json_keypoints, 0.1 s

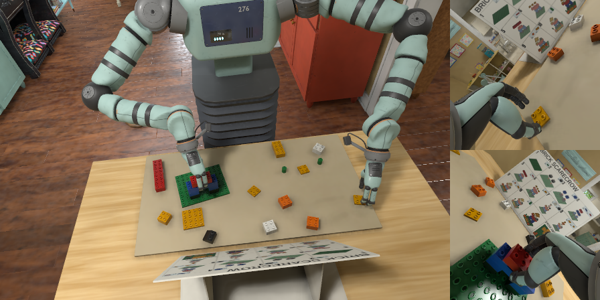R 426 -152 860, 0 1 -100, 98 21 1, 28, tips 13 15 104, 17 56 105, 3 56 105. L 519 325 829, 0 -1 -100, -97 24 0, 40, tips 13 -13 104, 18 -65 105, 4 -65 105. Base. Camera 965 -72 1594, -67 0 -75, 9 99 -8
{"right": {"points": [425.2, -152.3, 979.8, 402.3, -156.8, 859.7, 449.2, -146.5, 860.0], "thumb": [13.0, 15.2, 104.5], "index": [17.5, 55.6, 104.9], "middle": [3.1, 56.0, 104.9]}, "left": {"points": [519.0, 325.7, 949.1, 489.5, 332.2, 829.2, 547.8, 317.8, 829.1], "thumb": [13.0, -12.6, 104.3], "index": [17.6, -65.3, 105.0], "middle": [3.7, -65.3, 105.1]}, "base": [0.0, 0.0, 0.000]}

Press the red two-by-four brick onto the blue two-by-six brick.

{"right": {"points": [424.4, -152.9, 987.3, 400.5, -157.7, 867.1, 449.5, -146.9, 867.5], "thumb": [13.0, 14.2, 104.5], "index": [17.5, 57.6, 104.9], "middle": [3.0, 58.0, 104.9]}, "left": {"points": [519.3, 325.2, 949.3, 489.6, 331.7, 829.3, 548.4, 317.2, 829.3], "thumb": [13.1, -12.3, 104.3], "index": [17.6, -65.1, 104.9], "middle": [3.8, -65.1, 105.0]}, "base": [0.1, -0.1, 0.000]}
